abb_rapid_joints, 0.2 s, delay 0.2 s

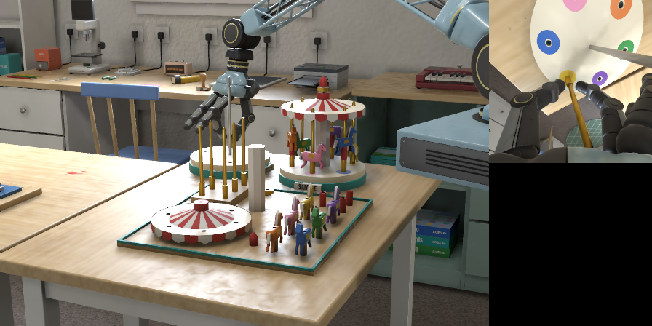R joints 18 64 25 60 -15 59 -79, 935 -54 84, 3 16 -99, 17 97 16, 18, tips 0 -22 176, 30 124 157, 0 20 178, -30 124 158. Torso joints 482. Base. Camera -646 1410 575, 70 -67 -26, -70 -72 -1
MoveAbsJ [18.2,64.0,25.1,60.0,-15.4,58.9,-78.5], vmax, fine, tool0;
g_MoveTo 18.1;
Set_thumb [0.0,-21.7,175.9];
Set_index [30.3,123.6,157.5];
Set_middle [0.0,19.7,178.1];
Set_ring [-30.3,123.5,158.1];
Set_torso [482.1];
Set_base [0.0,0.0,0.0];

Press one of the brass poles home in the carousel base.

MoveAbsJ [18.1,64.4,25.0,60.1,-15.5,58.8,-78.5], vmax, fine, tool0;
g_MoveTo 18.5;
Set_thumb [0.0,-22.2,175.9];
Set_index [30.3,124.1,156.9];
Set_middle [0.0,20.4,178.1];
Set_ring [-30.3,125.3,156.2];
Set_torso [480.8];
Set_base [-0.2,0.0,0.0];
